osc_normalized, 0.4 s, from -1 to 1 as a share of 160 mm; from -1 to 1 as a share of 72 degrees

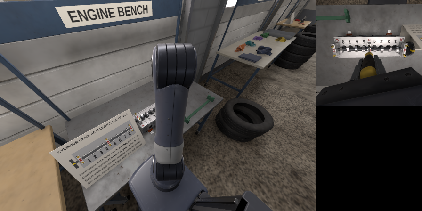R 410 -275 326, 0 0 -100, -27 96 0, 29. Base. Head -40 48. Camera 1 101 778, 51 -43 -74, -65 -76 0

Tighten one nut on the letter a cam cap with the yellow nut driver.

[0.002, 0.000, 0.044, -0.004, -0.004, 0.092, 1.00, 0.000, 0.000, 0.000, 0.000, 0.000]
